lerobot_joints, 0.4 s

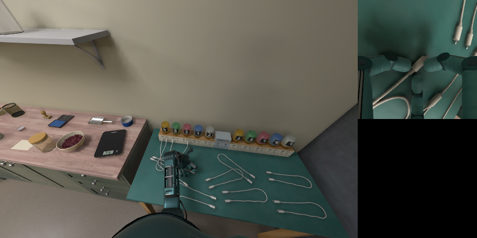R joints 20 12 87 -25 -73 166, 397 -243 8, -41 -42 -81, -90 32 29, 22, tips 0 -19 136, 17 10 137, -17 10 136. Torso joints 720. Base. Head -23 43. Camera 104 -31 801, 68 -28 -68, -39 -92 0
{"j1.pos": 19.6, "j2.pos": 12.3, "j3.pos": 86.5, "j4.pos": -25.3, "j5.pos": -72.8, "j6.pos": 165.9, "grip.pos": 15, "thumb_x.pos": 0.0, "thumb_y.pos": -19.5, "thumb_z.pos": 136.2, "index_x.pos": 16.7, "index_y.pos": 9.6, "index_z.pos": 136.7, "middle_x.pos": -16.7, "middle_y.pos": 9.6, "middle_z.pos": 135.5, "t1.pos": 720.3, "forward.pos": 0.0, "left.pos": 0.0, "turn_left.pos": 0.0, "pan.pos": -22.8, "tilt.pos": 42.9}

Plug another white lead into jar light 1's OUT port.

{"j1.pos": 19.6, "j2.pos": 12.3, "j3.pos": 85.5, "j4.pos": -25.6, "j5.pos": -72.0, "j6.pos": 166.3, "grip.pos": 6, "thumb_x.pos": 0.0, "thumb_y.pos": -11.7, "thumb_z.pos": 136.2, "index_x.pos": 8.5, "index_y.pos": 4.8, "index_z.pos": 135.9, "middle_x.pos": -12.2, "middle_y.pos": 6.8, "middle_z.pos": 135.8, "t1.pos": 719.7, "forward.pos": -0.1, "left.pos": 0.0, "turn_left.pos": 0.0, "pan.pos": -22.8, "tilt.pos": 42.9}
